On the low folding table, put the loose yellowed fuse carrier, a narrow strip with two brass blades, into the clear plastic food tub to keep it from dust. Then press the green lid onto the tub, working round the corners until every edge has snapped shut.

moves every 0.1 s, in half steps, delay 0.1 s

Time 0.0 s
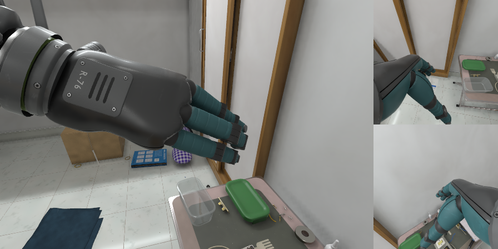C528 R502527299543566561585493447096t515488623i521606624m504606625r487607622e432555217 L453566409519585451422484440096t515512623i521394624m504394625r487393622e354572450

hold
B500504505
B500514518
B500528536
B500541553
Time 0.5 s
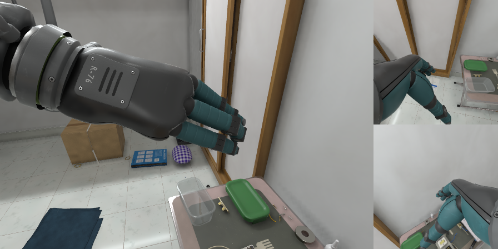C528 R502527305541567562586493450096t515488623i521606624m504606625r487607622e434555220 L451567413521585451423483438096t515512623i521394624m504394625r487393622e352572451

B501550565
B504554570
B506553570
B508547563
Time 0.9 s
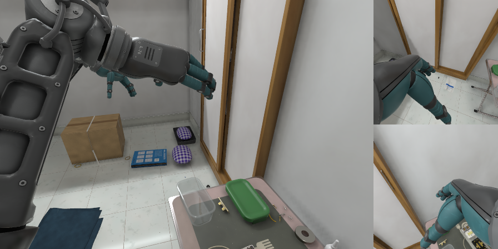C528 R498528352529566569594494466096t515488623i521606624m504606625r487607622e446555252 L428566449529585456436484425096t515512623i521394624m504394625r487393622e327572466

B508537552
B507524535
B503511517
hold
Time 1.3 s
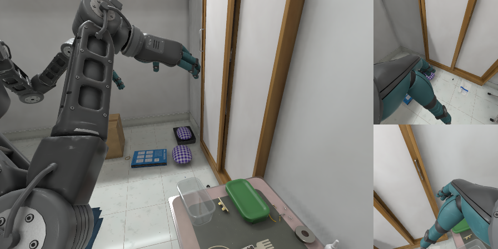C528 R493528385520566572598494479096t515488623i521606624m504606625r487607622e456555282 L411566472535585461446484417096t515512623i521394624m504394625r487393622e305572476

hold
hold
hold
hold
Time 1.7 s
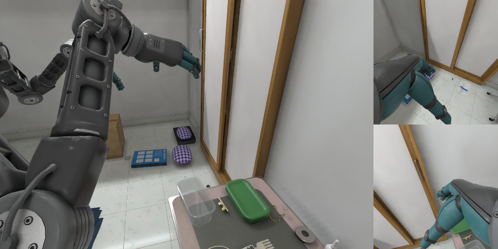C528 R494527383520566572598493479096t515488623i521606624m504606625r487607622e456555283 L412566470535585460446483417096t515512623i521394624m504394625r487393622e304572476

hold
hold
hold
hold
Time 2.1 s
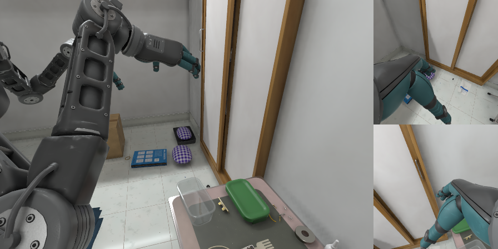C528 R494527383520566572598493479096t515488623i521606624m504606625r487607622e456555283 L411566470535585460446483417096t515512623i521394624m504394625r487393622e304572476

hold
Rm500499500
Ri498500500m500488501r500494501
Ri496500500m500457488r500467498
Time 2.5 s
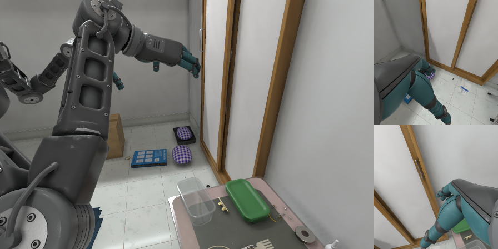C528 R494527384520566572598493479096t515488623i521606624m504605625r487607622e456555283 L411566471535585460446483417096t515512623i521394624m504394625r487393622e304572476

Ri495500500m501442464r502439474
Rm502458455r502446453
Ri498500500m502482466r505472451
Rm501496486r501493474
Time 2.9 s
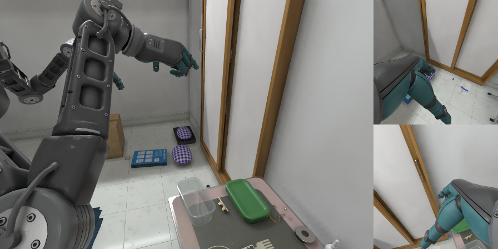C528 R494527384520566572598493479072t515488623i516604624m505546586r490542586e456555283 L411566471535585460446483417096t515512623i521394624m504394625r487393622e304572476

Rm500498493
Rr500500495
R503506500497500500500t500510501i500490501m500500497
R508516497492498500500t500512501i500489501
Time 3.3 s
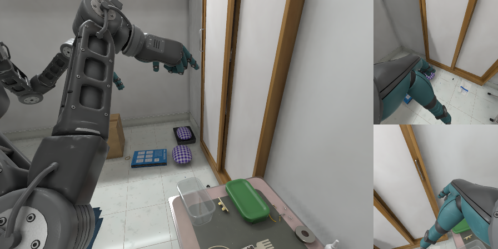C528 R494527384520566572598493479071t515488623i515605624m506543575r490540568e456555283 L411566470535585460446483417096t515512623i521394624m504394625r487393622e304572476

R515530492483494498500t500514501i500486501
R524546489474492498500t500512500i500487500
R529558486466492499500t500513500i500487500
R532564486463490499500t500512500i500488500
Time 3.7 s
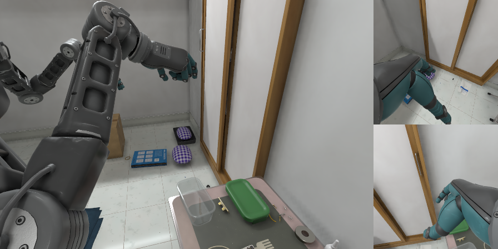C528 R497535382518575563598490484044t515506624i515586625m506544574r490540566e455554280 L411566470535585460446483417096t515512623i521394624m504394625r487393622e304572476

R533566484462490498500t500512500i500488500
R535568486462490498500t500510500i500488500
R533568484462490498500t500509500i500490500
R532570486462490498500t500509500i500495500
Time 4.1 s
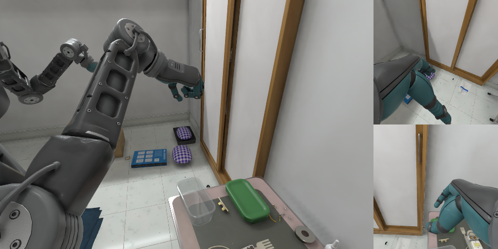C528 R504549378515589542599486494023t515520624i516571625m506544574r490540566e456550278 L411566470535585460446483417096t515512623i521394624m504394625r487393622e304572476

R533570487463490496500t500503500i500497500
R533572487463490499500t500504500
R533574487463490499500t500504499i500494499m500500499
R531576487462490498500t500502500i500499500m500499500
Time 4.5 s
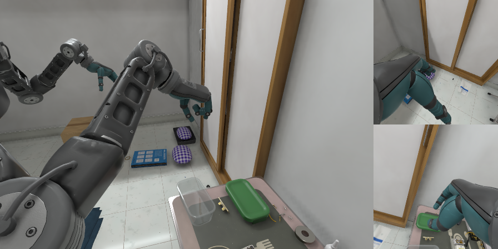C528 R510563374514597518599485505014t515526625i516567625m506544574r490540566e457550279 L411566470535585460446483417096t515512623i521394624m504394625r487393622e304572476

R531578487463488496500m500500501
R531580487462488498500i499502500m500500501
R532582486462490498500i499501500e507510522
R532584486462490498500e507512525
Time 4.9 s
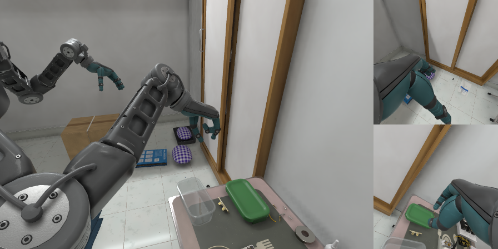C528 R517579370515599493598486517013t515527625i515566625m506543575r490540566e458552283 L411566470535585460446483417096t515512623i521394624m504394625r487393622e304572476

R533584487463490496500e506514527
R531588487464490498500
R531588487464490498500
R531590487462490498500
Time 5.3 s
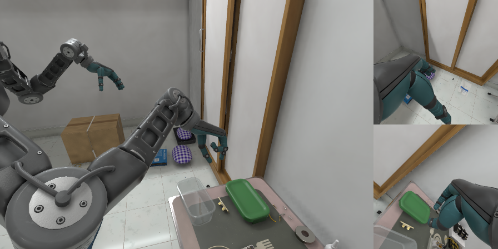C528 R524597367518593469596490526013t515527625i515567625m506543575r490540566e459555288 L411566470535585460446484417096t515512623i521394624m504394625r487393622e304572476

R531590487462490498500
R531586487464490498500
R528576487470490497500
R521558489476492497500
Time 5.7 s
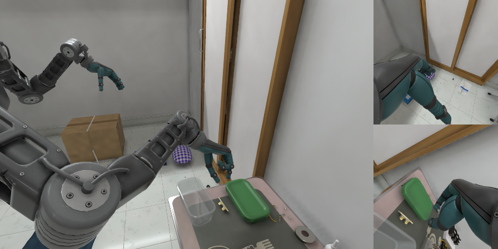C528 R530614363522582447594497534013t515527625i515567625m506543575r490540566e459560297 L411566471535585460446484417096t515512623i521394624m504394625r487393622e304572476

R512538492483494498500
hold
R503504500
hold
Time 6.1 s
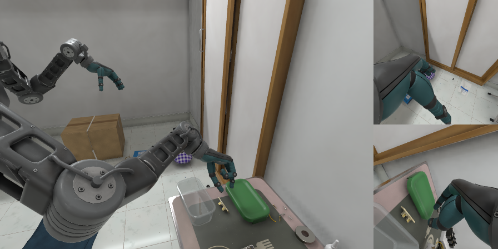C528 R532620362524576440593500538013t515527625i515567625m506543575r490540566e459562301 L411566471535585460446484417096t515512623i521394624m504394625r487393622e304572476

hold
R500516492t500501500
R500532482500502500500t500506499i501495499m500500499
R501554469t500501500i500499500e494504492
R503562467501502501500t501507498i501494498m500500499r500500499
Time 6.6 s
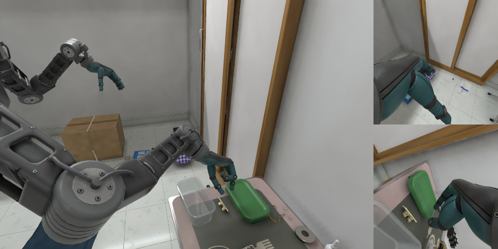C528 R533623360524576440593500537011t515529624i515565625m506543574r490540566e458563301 L411566471535585460446484417096t515512623i521394624m504394625r487393622e304572476

R504562471t500499500i500502500m500500501r500500501
R505552480t500505499i500496499m500500499r500500499
R502542489t501509498i501492498m500500497r500500497
R501532493t501514496i502486496
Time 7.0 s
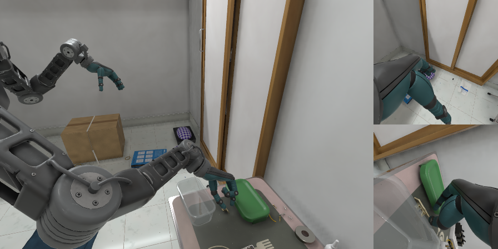C528 R533635355523577440593500536006t515532624i516563624m506543574r490540566e457565300 L411566470535585460446483417096t515512623i521394624m504394625r487393622e304572476

R500518497t499494502i499505502m500500502r500500502
R501506499t499489503m500500502r500500503
Rt499488503i498510503m500500502
Rt500495500i499503500m500500501
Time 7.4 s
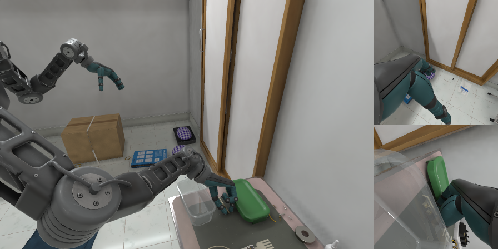C528 R534639354523577440593500536004t515533624i516562625m506543573r490540566e456566301 L411566471535585460446484417096t515512623i521394624m504394625r487393622e304572476

Rt500499500
hold
Rt500501500
hold
R503498500
hold
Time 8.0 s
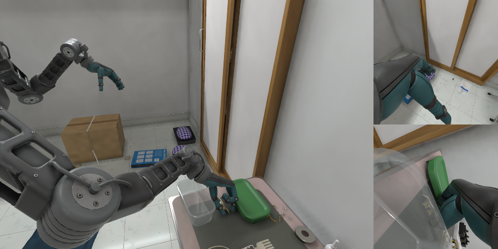C528 R534639354523577441593500536010t515529625i515564625m506543574r490540566e456566301 L411566470535585460446483417096t515512623i521394624m504394625r487393622e304572476

hold
hold
Rt500506500i500496501
hold
